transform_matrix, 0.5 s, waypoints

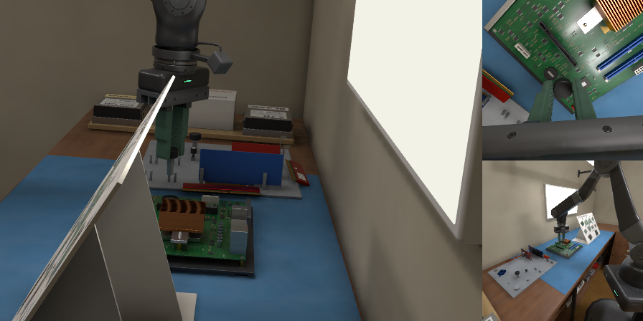R 471 -304 871, 0 1 -100, -94 -35 -1, 22. Base. Camera -111 -1315 1171, 56 79 -26, 83 -56 7
matrix: 0.355 -0.935 0.001 0.471 -0.935 -0.355 0.011 -0.304 -0.010 -0.005 -1.000 0.871; gripper: 0.022
base: 0.000 0.000 0.000

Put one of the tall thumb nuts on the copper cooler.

matrix: 0.143 -0.990 -0.003 0.459 -0.990 -0.143 0.001 -0.379 -0.001 0.003 -1.000 0.855; gripper: 0.010
